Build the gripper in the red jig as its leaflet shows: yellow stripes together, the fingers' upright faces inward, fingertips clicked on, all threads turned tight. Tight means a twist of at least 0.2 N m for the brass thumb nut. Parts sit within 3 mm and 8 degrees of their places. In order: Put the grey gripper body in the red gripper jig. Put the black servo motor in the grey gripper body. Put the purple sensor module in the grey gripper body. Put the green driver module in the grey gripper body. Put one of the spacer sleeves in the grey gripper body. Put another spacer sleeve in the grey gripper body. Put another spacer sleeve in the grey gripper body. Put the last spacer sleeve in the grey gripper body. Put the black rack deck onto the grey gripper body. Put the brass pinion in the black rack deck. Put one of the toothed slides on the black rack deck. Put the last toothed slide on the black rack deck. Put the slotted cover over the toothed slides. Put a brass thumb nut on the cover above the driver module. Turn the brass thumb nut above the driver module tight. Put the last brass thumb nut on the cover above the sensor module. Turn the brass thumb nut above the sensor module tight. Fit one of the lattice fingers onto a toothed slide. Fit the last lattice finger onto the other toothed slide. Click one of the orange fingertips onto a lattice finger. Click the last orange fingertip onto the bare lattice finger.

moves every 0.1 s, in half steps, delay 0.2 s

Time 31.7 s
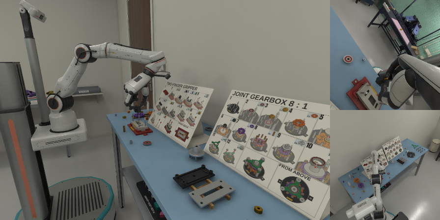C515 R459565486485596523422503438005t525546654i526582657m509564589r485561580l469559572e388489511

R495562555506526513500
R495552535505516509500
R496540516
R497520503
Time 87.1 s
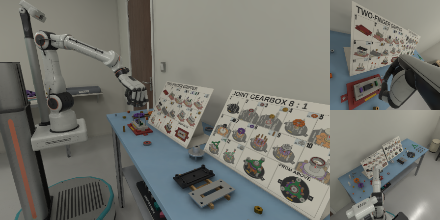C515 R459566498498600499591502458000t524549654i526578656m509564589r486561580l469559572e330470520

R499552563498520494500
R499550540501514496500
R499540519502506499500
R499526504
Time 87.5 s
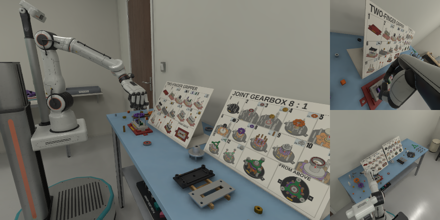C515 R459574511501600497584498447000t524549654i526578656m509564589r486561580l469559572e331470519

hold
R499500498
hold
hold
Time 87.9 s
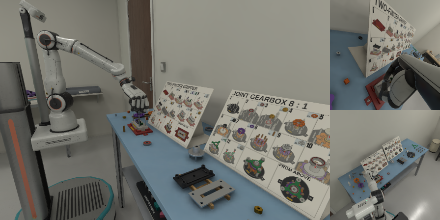C515 R459579512501600498584498445000t524549654i526578656m509564589r486561580l469559572e334470520

hold
hold
hold
R499500498
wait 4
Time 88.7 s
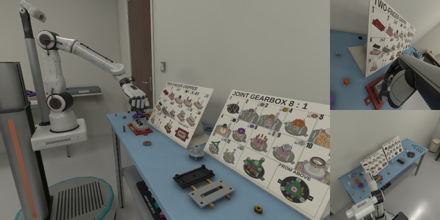C515 R459579512501600498584499445000t524549654i526578656m509564589r486561580l469559572e335470520

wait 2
R498498501499500498500
hold
R496500501499500496500
R496502501499500496500
R494504502499502496500
R496504501497502497500
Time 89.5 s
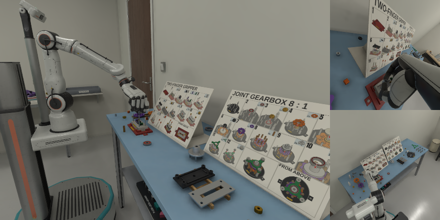C515 R459579512503600498584496445000t524549654i526578656m509564589r486561580l469559572e333470519

R498504501497500497500
R498504501
R498504499
R500504500
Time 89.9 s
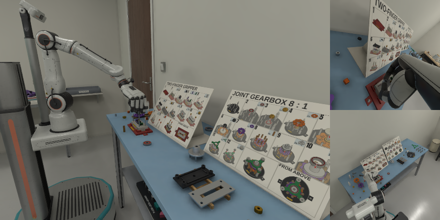C515 R458580512505600496583494445000t524549654i526578656m509564589r486561580l469559572e333470519

R500504500
R500504500
R500504500t501505499i501494497
R500506500
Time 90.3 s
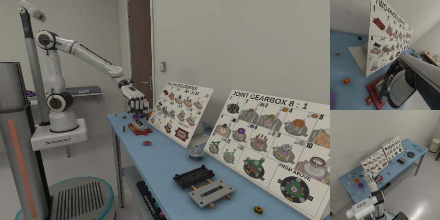C515 R458581512505600496583494445000t524549654i526578656m509564589r486561580l469559572e333470519

R498506501
R498508501
R500510500
R500512500
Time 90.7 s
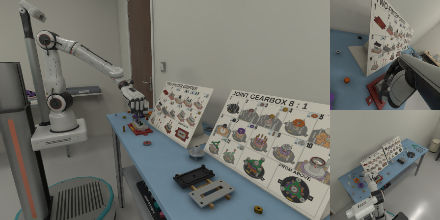C515 R458583512505600496583494445000t524549654i526578656m509564589r486561580l469559572e334470519

R498510501
R498510501
R500510500
R500512500
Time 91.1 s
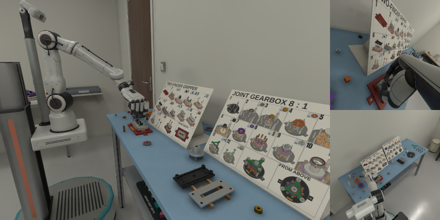C515 R458585512505600496583494445000t524549654i526578656m509564589r486561580l469559572e336470520

R498510501
R498510501
R500508500
R500508500
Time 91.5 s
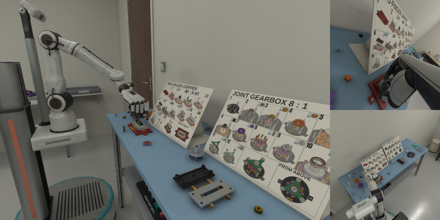C515 R458587512505600496583494445000t524549654i526578656m509564589r486561580l469559572e337470520

R500508500
R500506500
R500504500
R498502501
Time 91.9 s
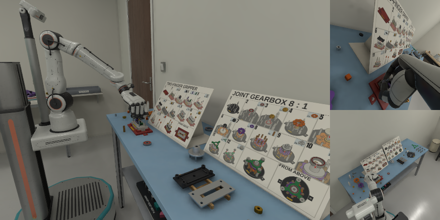C515 R458589512505600496583494445000t524549654i526578656m509564589r486561580l469559572e338470520

R498502501
R500502500
R500502500
hold
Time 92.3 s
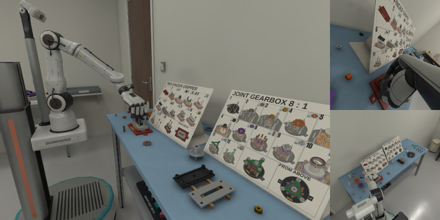C515 R458590512505600497583494445000t524549654i526578656m509564589r486561580l469559572e339470520

hold
Rt501503499i501497498
Rt500499500i500499500
Ri500501500
Rt500498500i500502500
Rt500498500i500502500
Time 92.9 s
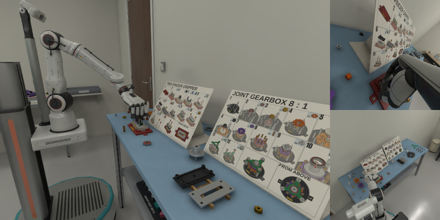C515 R458591512505600496583494445001t524549655i526579656m509564589r486561580l469559572e339470520

Rt500497500i499503500
Rt501494501i499508500m500499506r500500504l501498505
Rt500494501m500498510r500499506l500498505
Rt500494500m500498511l501497508
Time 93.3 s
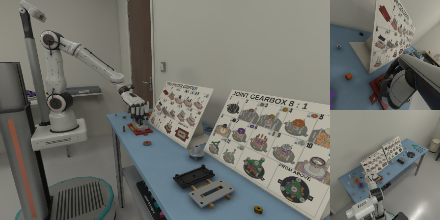C515 R458591512505600496583494445007t524545654i525584656m509563591r486560581l469559573e339470520

Rt500496500m499500508r500496506l500499505
Rt500498500m499500506r500498505l500500504
Rt500503500r500499506l500500502
Rt500505500m500500502r500500503l501500502
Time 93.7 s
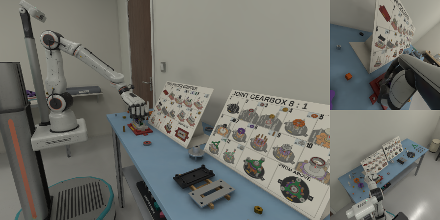C515 R458591512505600496583494445014t524540654i525589657m509562602r486557588l469556580e339470520

Rr500500503l501500502
Rt500503500r500500502l501500502
R499500498t500502500
R499494498t500502500l500499501
R499484498t500502500
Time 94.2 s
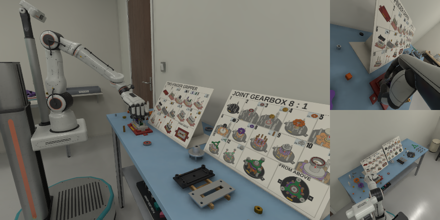C515 R458590512505600496583494445010t525543655i525589657m509561605r486557593l470556584e339470520

R498468501
R498452501l501500500
R501444502t500496500i499504500
R502444506502504499500
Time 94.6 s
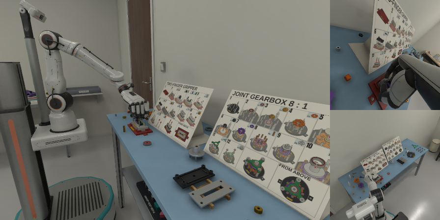C515 R458587512505600496583494445008t525545655i525589657m509561605r486557594l469555584e336470520

R508442521502512501500i499503500
R517440539504524501500t500498500m500500501
R526440561506536500500
R532446576508546500500
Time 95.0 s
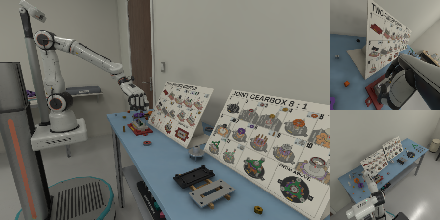C515 R459573515506600497579494440014t524542655i524593657m509562605r486557594l470556584e332470519

R536454583508552498500
R537464587508554498500
R538478583507554496500
R541494578507556496500
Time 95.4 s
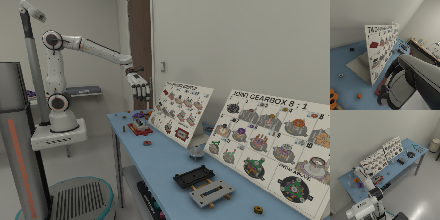C515 R465563529507600500557496418015t524540655i524593657m509561606r486557594l470556584e343471522

R548512574507556494500
R554532566505554495500
R558546558503552495500
R559554552501548496500
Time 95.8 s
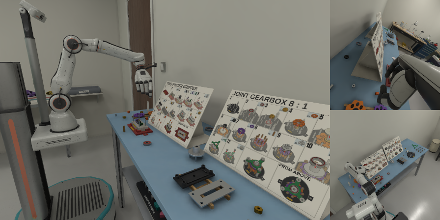C515 R474560546512599501519498402015t524540655i524593657m509561606r486557594l470556584e363476533

R556556542501542496500
R553562533500536494500
R545564518501528496500
R530554504503516497500
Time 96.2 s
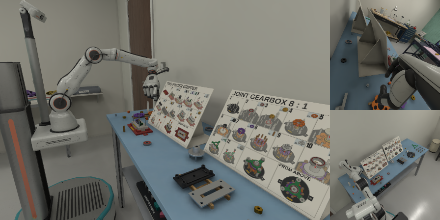C515 R486571558515599496482499402015t524540655i524593657m509561606r486557594l470556584e387492547

R517538493501508498500
R506518492501502498500
R501506498
R499500498
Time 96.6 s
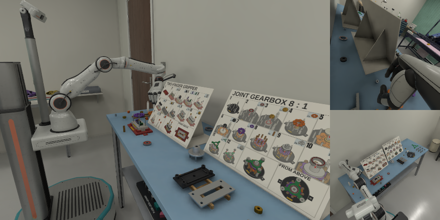C515 R494583560516599494467499405015t525540655i524593657m509561606r486557594l470556584e398505551

hold
hold
hold
hold
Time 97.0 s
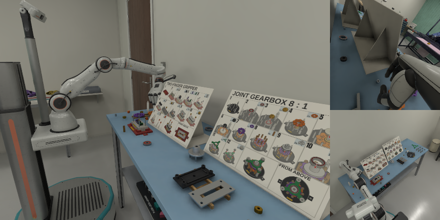C515 R494583560516598494468500405015t525540655i524593657m509561606r486557594l470556584e397504551

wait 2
R502516491
R506538484
R510558476
R509562474
R507552481
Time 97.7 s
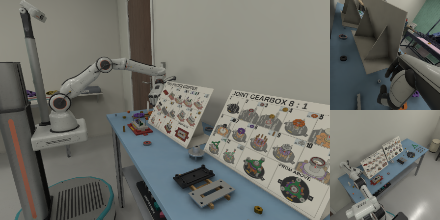C515 R495587558516598494468500405015t525540655i524593657m509561606r486557594l470556584e398505550

R502532493
R499516498
hold
hold
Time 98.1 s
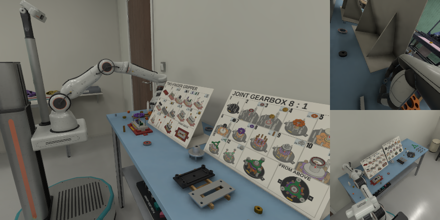C515 R496599555516599494468500405015t525540655i524593657m509561606r486557594l470556584e401508550

Rt500504500i500497500
Rt500509500i501492500
Rt500512500i502488500
Ri501490500
Rt500505500
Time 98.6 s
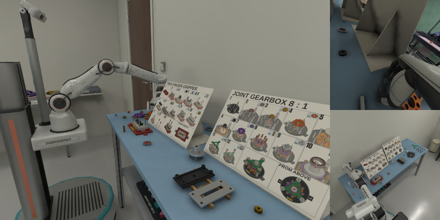C515 R496599555516598494468500405007t524547655i525588657m509561606r486557594l470556584e401508550

Rt500494499i500499499
R498500499t500497498i500497497m500500497r500500497l500500498
Rt501500497i501495496m500499495r500500496l501500496
Rt500506498i501492498r500500496
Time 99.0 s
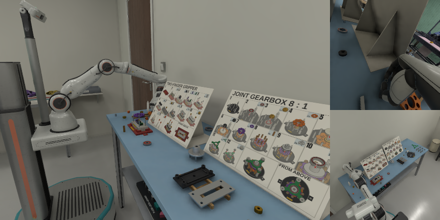C515 R496599555516598494468500405000t524551655i526582657m509561606r486557594l470556584e401508550

Ri501494499m500500495r500500496l501501496
Rm500500495r500500496l501501496
Rt501506499i501494498m500500495r500500496
Rm500500496r500501496l500501497
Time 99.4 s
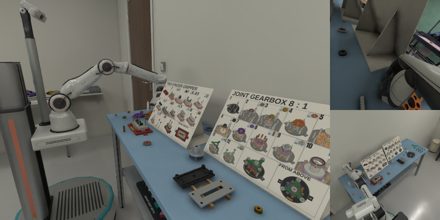C515 R496599555516598494468500405000t524549653i526579656m509561600r486557589l470556580e401508550

R499496498t501507498m500500496r500501496l500501497
R498484501m500500496r499501496l500501497
R497468503
R491454511499496498500t501506498m500502498r499501498l500501498
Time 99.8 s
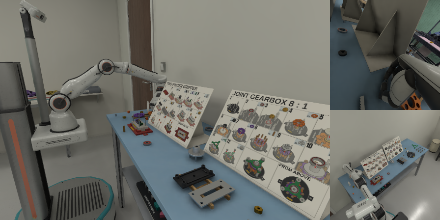C515 R496599555516598494468500405000t524550654i526579657m509561594r487558584l470558576e401508550

R481448520500490500500
R467436530500476500500m500502498r500502498l500501499
R457428537500462500500
R446422543499452498500t500505498m500501499r500502499
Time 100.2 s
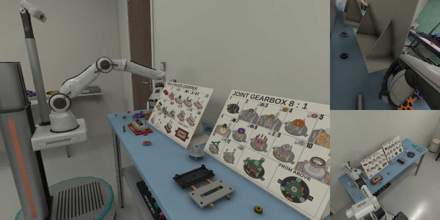C515 R495591557517598495471500404000t525550654i526579657m509562591r486558581l469559573e397504550

R444426543500448500500
R442426546500444500500r499502499
R444430545500444500500t501505498
R442434544502444499500
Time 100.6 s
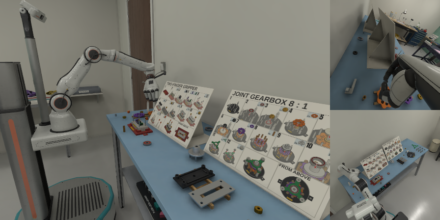C515 R484575567518598501506500400000t524550654i526579657m509564589r486560580l469559573e379487546

R443438541502444501500
R442440544501444502500
R442442546501442502500
R442446544501442502500
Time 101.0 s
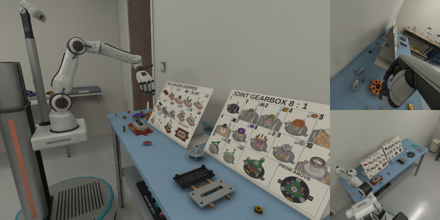C515 R472561577516598509547501412000t525550654i526579657m509564589r485561579l469559572e360476538

R439450542501442502500
R435452543501440502500
R437454543501442502500
R435454543502442501500
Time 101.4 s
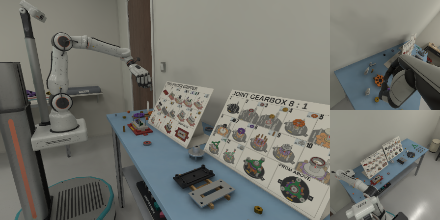C515 R459549588510599514581500441000t525550654i526579657m509564589r485561579l469559572e344471528

R435454543504444499500
R442458537504450499500
R451466531502458501500
R465474523502468501500
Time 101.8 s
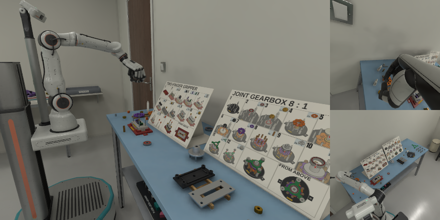C515 R444539598503599516598500481000t525550654i526579657m509564589r485561579l469559572e333470518

R475482515504478501500
R488490508
R498496501502498501500
hold
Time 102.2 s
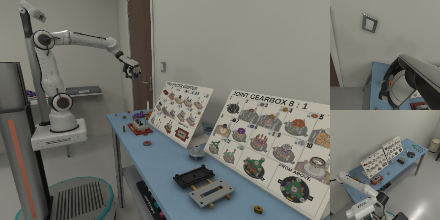C515 R435534603500599517600499506000t525550654i526579657m509564589r485561579l469559572e328471513

R501500498
hold
hold
B500498500
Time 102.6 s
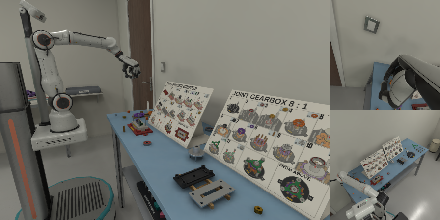C515 R435533604499598518600500507000t525550654i526579657m509564589r485561579l469559572e328471513

B500494500
B500487500
B500479500
B500472500
B500466500
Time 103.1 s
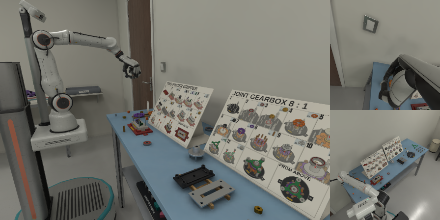C515 R436533602499598518600500507000t525550654i526579657m509564589r485561579l469559572e329471510

B500460500
B500454500
B500450500
B500445500
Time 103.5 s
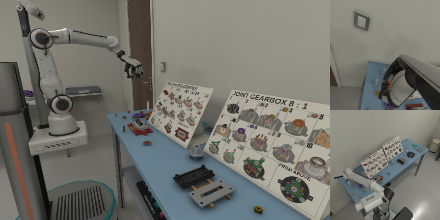C515 R443533588499598518600500507000t525550654i526579657m509564589r485561579l469559572e335471497

B500439499
B500435499
B500432500
B500430500
